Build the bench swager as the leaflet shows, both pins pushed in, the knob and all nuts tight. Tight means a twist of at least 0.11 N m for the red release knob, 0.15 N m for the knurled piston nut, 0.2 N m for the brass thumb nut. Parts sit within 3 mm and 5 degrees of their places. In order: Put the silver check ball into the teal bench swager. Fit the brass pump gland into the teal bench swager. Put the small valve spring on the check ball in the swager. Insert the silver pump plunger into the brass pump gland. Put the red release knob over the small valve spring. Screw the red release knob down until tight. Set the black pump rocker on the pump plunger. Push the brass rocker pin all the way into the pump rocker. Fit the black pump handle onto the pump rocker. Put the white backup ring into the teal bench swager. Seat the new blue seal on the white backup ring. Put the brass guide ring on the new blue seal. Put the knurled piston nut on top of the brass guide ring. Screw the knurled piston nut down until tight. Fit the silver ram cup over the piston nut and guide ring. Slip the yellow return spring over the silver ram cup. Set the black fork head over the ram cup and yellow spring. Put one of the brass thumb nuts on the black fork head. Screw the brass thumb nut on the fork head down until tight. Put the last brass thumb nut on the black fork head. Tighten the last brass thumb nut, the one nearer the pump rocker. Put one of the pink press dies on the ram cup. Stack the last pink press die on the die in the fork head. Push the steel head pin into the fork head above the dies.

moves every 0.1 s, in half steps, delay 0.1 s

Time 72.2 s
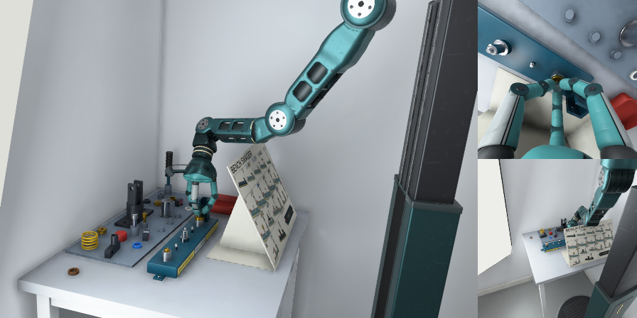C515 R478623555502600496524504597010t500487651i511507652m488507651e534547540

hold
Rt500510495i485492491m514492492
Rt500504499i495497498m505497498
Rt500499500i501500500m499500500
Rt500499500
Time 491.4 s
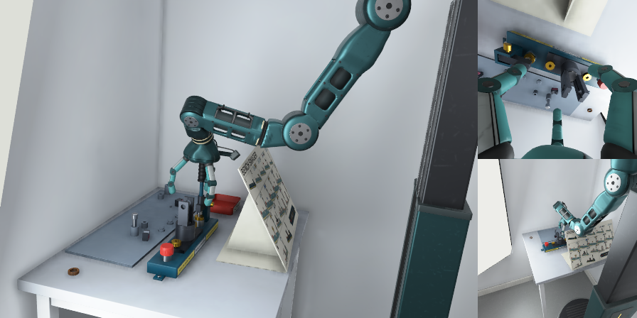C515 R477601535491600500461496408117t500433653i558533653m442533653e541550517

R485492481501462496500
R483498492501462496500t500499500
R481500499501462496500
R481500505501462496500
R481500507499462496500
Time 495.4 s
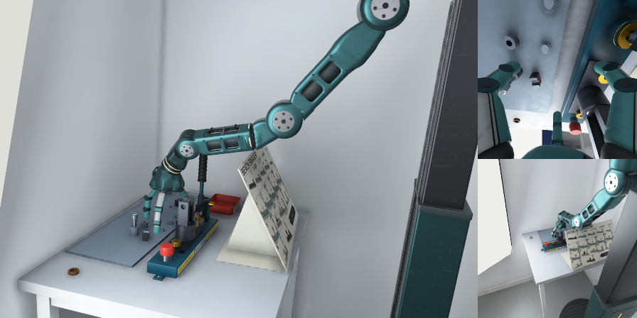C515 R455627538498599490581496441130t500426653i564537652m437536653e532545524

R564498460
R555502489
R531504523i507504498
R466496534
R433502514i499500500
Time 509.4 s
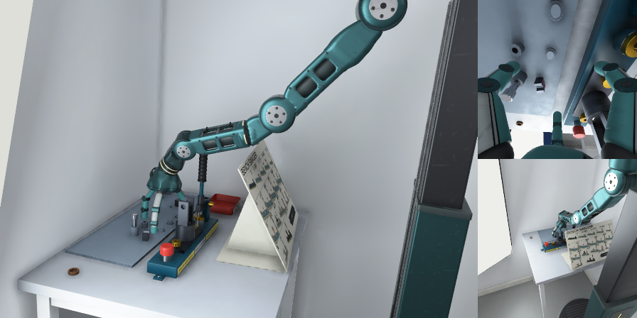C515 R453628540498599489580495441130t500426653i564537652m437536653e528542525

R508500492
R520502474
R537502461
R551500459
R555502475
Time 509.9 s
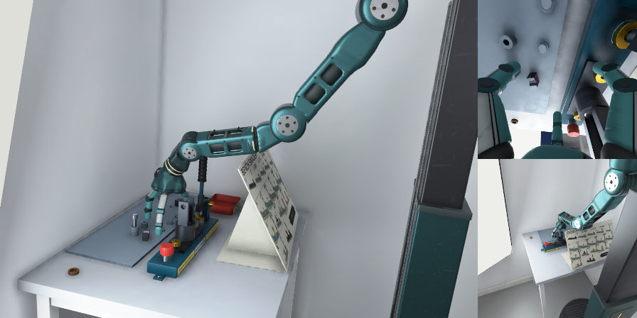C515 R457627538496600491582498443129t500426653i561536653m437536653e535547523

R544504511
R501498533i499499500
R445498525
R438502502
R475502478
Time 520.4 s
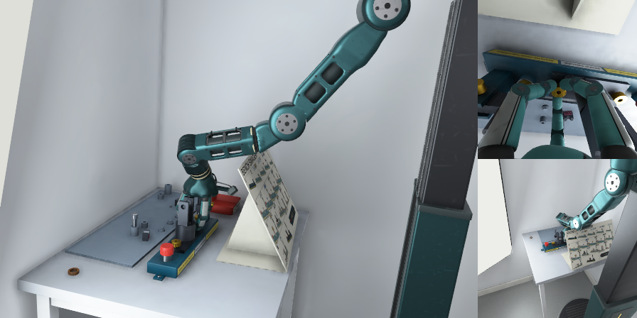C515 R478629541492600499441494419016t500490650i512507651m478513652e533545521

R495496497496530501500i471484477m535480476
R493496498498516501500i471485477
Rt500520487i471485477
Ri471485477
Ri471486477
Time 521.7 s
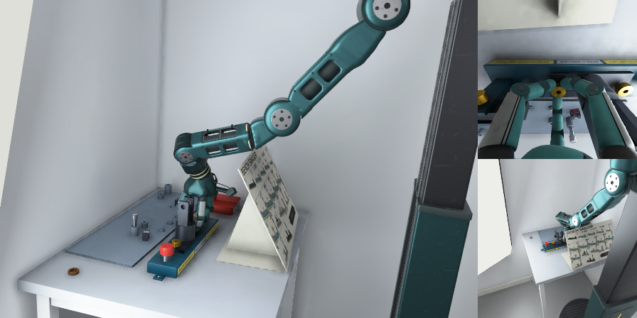C515 R477628541492600499433494426019t500488652i513508652m478513652e530543521

R496500501502464501500i498501499m505498498
Ri498500499m504498499
Rt500500501i497500499m503499499
Ri498500499
hold
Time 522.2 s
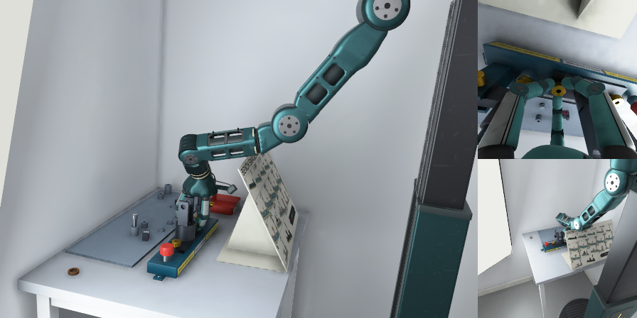C515 R477628542491600499451495413022t500485652i515509652m478513652e535547520

Rt500508496i490496495m510494495
Rt500517490i479489487m522488488
Rt500525484i469483477m533481479
Rt500526483i468482475m534480476
R499498498500508500500t500524485i468483476
R499498496498526501500i468483476
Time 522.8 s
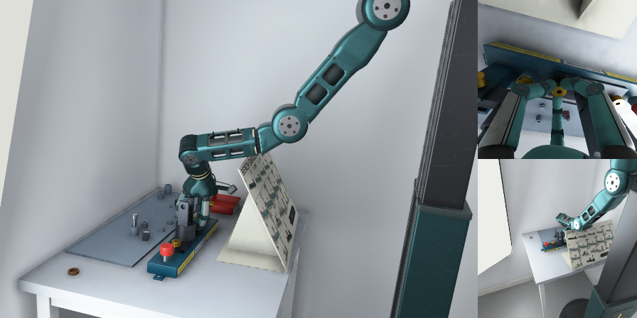C515 R477629542491600499451495413017t500489651i513507651m479512651e535547520

R498498494496538501500i468483475
R497498495496544499500i469483476m534481476
R495496495496536499500i469484476m535481476
R493496498498520501500t500520487i471485478m535480477
Ri472486478
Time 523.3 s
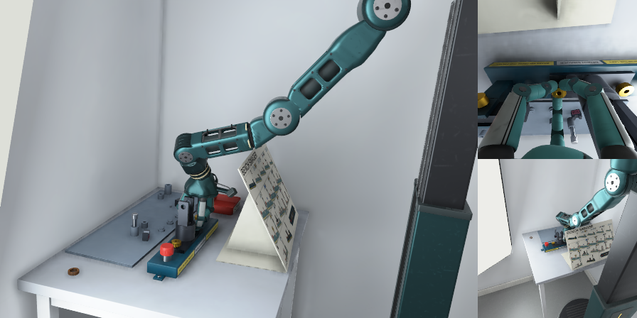C515 R478629541492600499428493431015t500492650i510506650m477513652e529543522

Ri471486478m536480476
Ri471486478m536480476
Rt499514491i477490484m530483482
Rt499508495i483495491m523487488
Rt499503498i489499495m517491492
Rt499501500i493501498m514493495
R492498500501492502500t499499501i495502499m511494496
R494498502502476501500t499499501i497502499m509496497
R494498502504462501500t500499500i497502499m507496497
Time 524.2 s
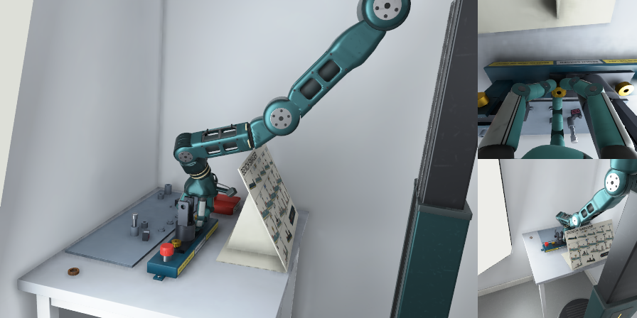C515 R478629541492600499430493428018t500489651i512507652m477513652e529543522

R494500502504458501500i498502499m506497498
R496500501502466501500t500499500i499501500m505498499
R498498499501482502500i498501500m504498499
Ri498500499m503499499
Ri498500499
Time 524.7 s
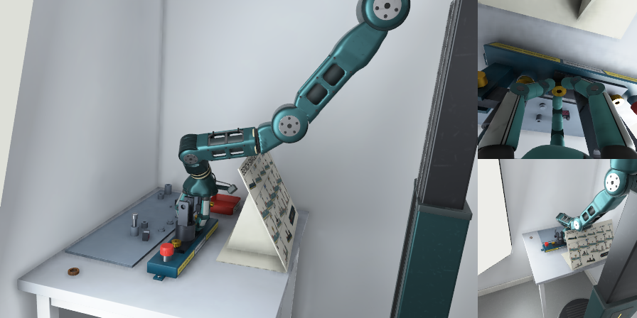C515 R477628542491600499451495413021t500486652i515508652m477513652e535547520

Ri498500499
Rt500506497i491496496m511494495
Rt500516492i479489488m523487488
Rt500524485i469483477m533481478
Rt500525484i468483475m535480475
R497498497500508500500t500523485i469483475
R497498495498524501500i469483475
R496498493496538501500i468484475
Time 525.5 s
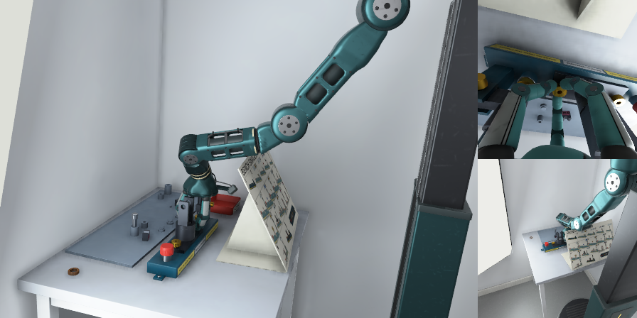C515 R477629542492600499448495415016t500490650i512507651m479512652e534546521

R496498493496544501500i469484476
R495498495498536501500i469484476m535480475
R493496498498520501500t500520487i471486477m535480476
R491496498t499519488i471486478m536480476
Ri471487478m536480476
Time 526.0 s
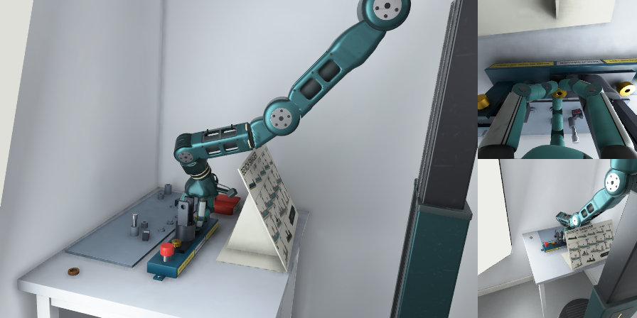C515 R478629541492600499427493432014t500492649i510506650m477513652e529543522

Ri471487478m536480476
R500500500500500500500t499518489i471487478
Rt499518489i471487478
Rt499518489i471488478
Rt499517489i471488478m537480475
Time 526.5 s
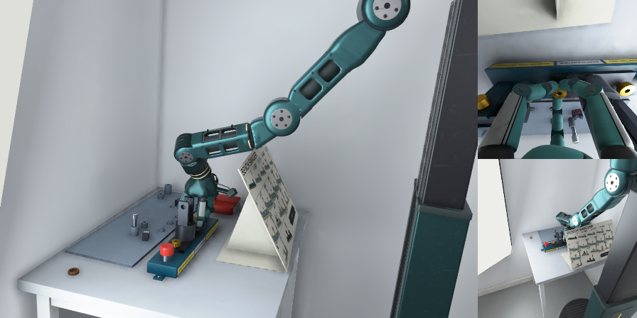C515 R478629541492600499428494431014t500492649i510506650m477513652e530543522

R500500500500500500500t499517489i470488478m537480475
Rt499517489i470489478m537480475
Rt499517489i470489478m537480475
Rt499517489i470489478m537480475
Rt499512493i478491486m528485485
Rt500504498i493498497m509495497
Rt500499500i501500500m500500501
Rt500499500m499500500
Rt500498500i501501500m499500500
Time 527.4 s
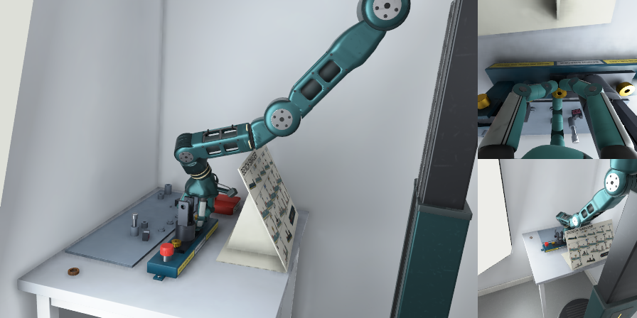C515 R478629541492600499428494431017t500491650i511506651m476514653e530543522

Rt500498500i502501500m499500499
Rt500490500i508505500m496502499
Rt500483502i515509501m490506499
Rt500484502i515509501m492505500
Rt500489502i508505501m496502500
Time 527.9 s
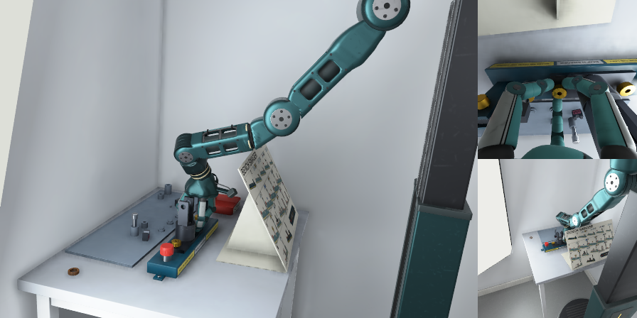C515 R478629541492600499428494431033t500481650i518511651m471517652e530543522

Rm501499500
Rm504498500
R498500501500494500500t500499500m504497500
R496498501502472501500m504497500
R494494502504452501500m504498500
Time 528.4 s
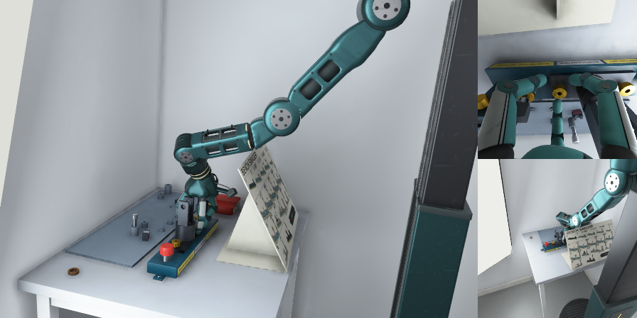C515 R478629541492600499429494430047t500470652i527515652m469518652e530543522

R496488501504462501500
R498480501
R500476500
R500478500
R500486500
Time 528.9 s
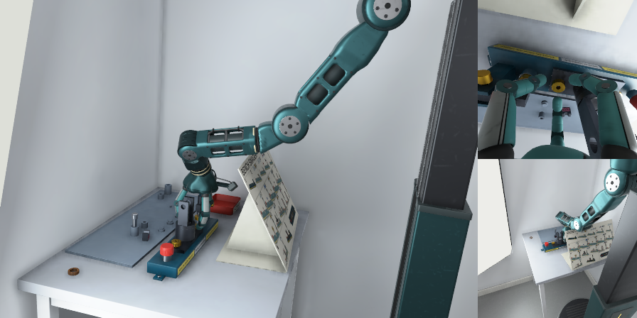C515 R477625542491600500447495416045t500470652i527515652m473516652e535547520

hold
hold
R499498498t500498500i501500500m499500500
R496482493t500493500i506503500m494503500
R496464486500498500500t500487500i511506500m490506500
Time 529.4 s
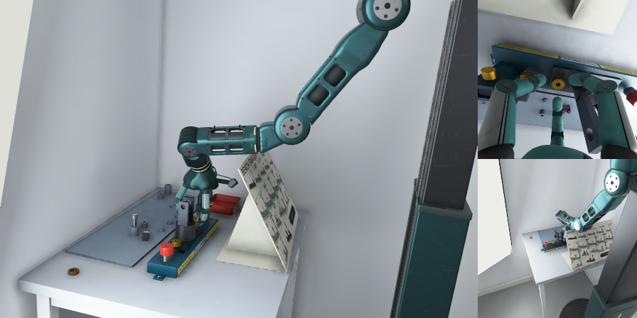C515 R477623541491600500447495416046t500469652i527516652m473516652e536547520

R500448485500494500500t500484500i514508500m486508500
R504438491502492499500t500482500i516509500m484509500
R507432494502490499500t500482500i516509500m484509500
R508434492503486497500t500482500i516509500m484510500
R506442484503478497500t500483500i516509500m484509500
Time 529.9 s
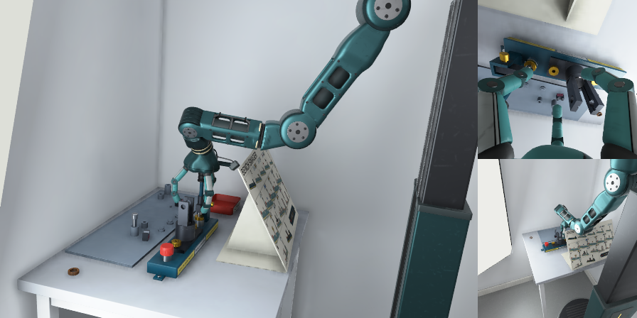C515 R478608539491600500452496412094t500444653i548527652m453527652e540550519

R499450473503472497500t500486500i514508500m486508500
R495468472503468495500t500491500
R487484475502464493500
R483496484502462493500t500499500
R481498493501462496500
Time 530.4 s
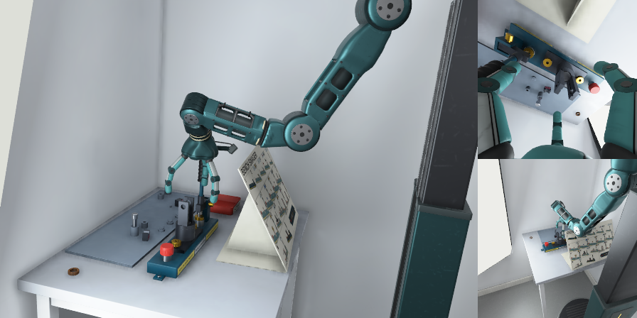C515 R476599532495600501478500403130t500427653i563537652m437537653e541550516

R480500503501464496500
R479500508499464496500
R480502510498462494500
R480502510498462494500
R480504510500464494500
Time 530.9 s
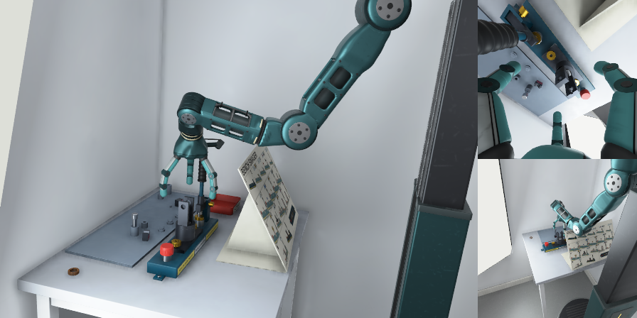C515 R472599534500600500511500401130t500427653i564537652m436537653e539549516

R480506510499464496500
R478506510499464496500
R478508512499462496500
R478514512497462497500
R480520510495464497500
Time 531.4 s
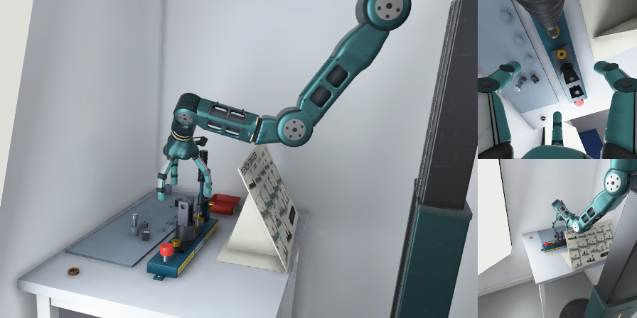C515 R466601536505600500543498410130t500427653i564537652m436537653e537548517

R482530511494464502500
R485540512493464504500
R489552511490466509500
R491560513489468511500
R495564512489472513500
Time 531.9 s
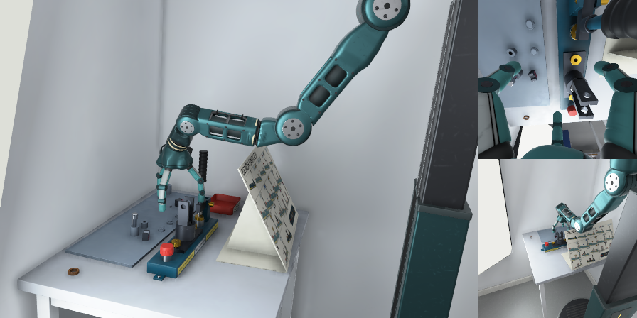C515 R462611539503600495570494428130t500427653i564537652m436537653e537548521

R494564510491476513500
R497558505496486507500
R498546501499494504500
R499524498
hold
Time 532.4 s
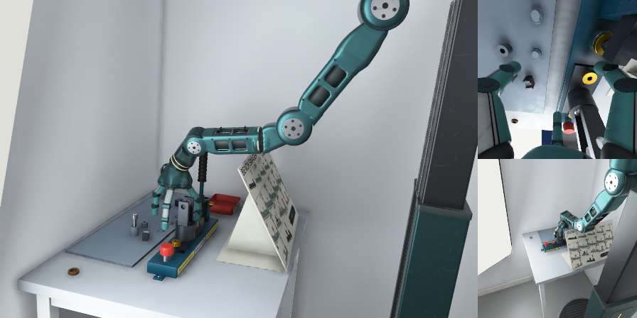C515 R461625540498599490580496440130t500427653i564537652m436537653e539549524

hold
hold
R493506504
R483510507
R469508502
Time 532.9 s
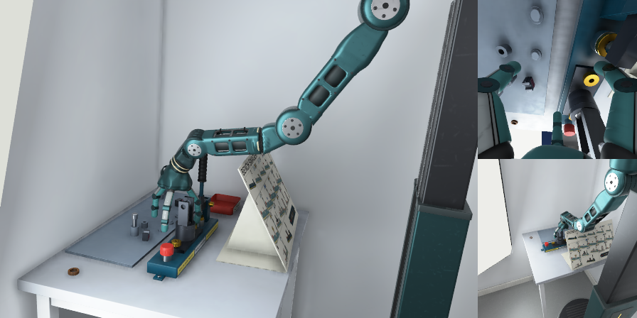C515 R460626541497599490580496440130t500427653i564537652m436537653e538548524

R471504491
R493500473
R525500460
R547500458
R558502462
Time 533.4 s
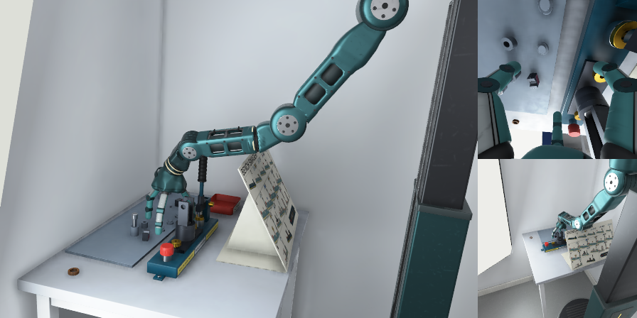C515 R457626538496600492581499441129t500427653i562536653m436537653e535547523

R551504490
R534506520i509505498
R492506517496512493500i514508497
R451502501i513508497
R460498484i503501499
